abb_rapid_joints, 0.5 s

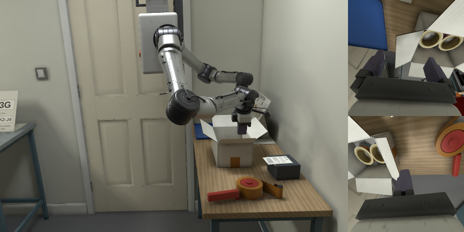R joints 1 55 -23 120 58 -83 41, 348 -319 234, 2 21 -98, -8 -98 -21, 0. L joints 45 23 -68 97 62 -102 61, 423 79 234, -25 3 -97, -8 -100 -1, 94. Torso joints 562. Base. Camera 0 -1539 680, 4 96 -28, 100 -5 -4
T_ROB_R: MoveAbsJ [0.6,55.1,-22.8,120.4,58.4,-83.3,41.4], vmax, fine, tool0;
T_ROB_R: g_MoveTo 0.0;
T_ROB_L: MoveAbsJ [44.8,23.3,-67.9,96.5,62.2,-102.2,60.7], vmax, fine, tool0;
T_ROB_L: g_MoveTo 93.5;
Set_torso [561.5];
Set_base [0.0,0.0,0.0];

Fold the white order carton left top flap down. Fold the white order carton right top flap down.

T_ROB_R: MoveAbsJ [0.4,52.8,-24.8,118.2,55.5,-81.8,40.7], vmax, fine, tool0;
T_ROB_L: MoveAbsJ [43.2,23.1,-68.7,94.8,60.5,-100.0,59.8], vmax, fine, tool0;
Set_base [0.3,-0.1,0.0];
